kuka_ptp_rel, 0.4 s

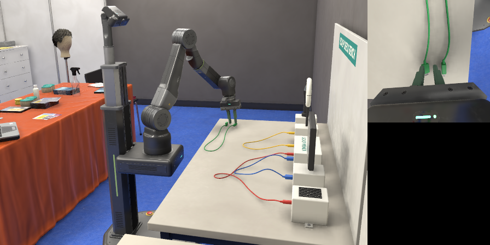R joints -54 35 95 -10 47 -24, 411 327 831, 14 -2 -99, -98 10 -14, 22. Torso joints 350. Base. Camera 690 -1828 1472, -25 93 -28, 97 25 -3

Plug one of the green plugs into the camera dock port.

PTP_REL {A1 -2.30, A2 0.89, A3 4.67, A4 -15.19, A5 -5.87, A6 19.50}
GRIP(21.5)
